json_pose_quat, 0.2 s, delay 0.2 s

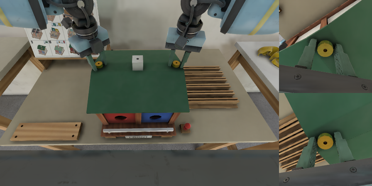R 532 -144 1004, -1 1 -100, 22 98 0, 35. L 528 156 1003, 0 0 -100, 72 -70 0, 35. Base. Head 0 56. Camera 179 0 1315, 56 0 -83, 0 -100 0
{"right": {"position": [0.532, -0.144, 1.004], "rotation": [0.004, -0.111, -0.994, -0.003], "gripper": 0.035}, "left": {"position": [0.528, 0.156, 1.003], "rotation": [0.001, -0.921, -0.388, 0.001], "gripper": 0.035}, "base": [0.000, 0.000, 0.000], "head": [-0.002, 0.970]}

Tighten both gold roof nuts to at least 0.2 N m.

{"right": {"position": [0.532, -0.143, 1.005], "rotation": [0.001, 0.302, -0.953, 0.000], "gripper": 0.000}, "left": {"position": [0.527, 0.156, 1.003], "rotation": [0.000, -0.693, -0.721, 0.000], "gripper": 0.000}}
